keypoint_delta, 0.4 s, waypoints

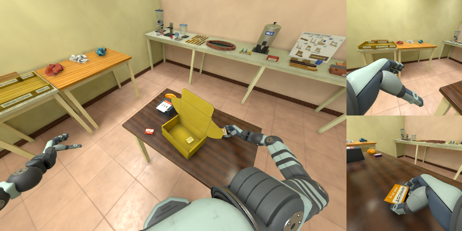R 351 671 437, -73 67 12, 17 1 99, 31, tips 13 9 105, 13 67 105, 6 37 57, -9 34 51. L -475 488 270, 36 60 71, 85 10 -51, 81, tips 13 10 103, 18 -89 104, 3 -89 105, -11 -90 102. Base. Head -24 49. Camera 687, 0 75 66, 100 0 0

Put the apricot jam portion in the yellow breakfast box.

R497437500502501514497501487t500507500i500494499m500500499r500501498 L500500500 B501500500
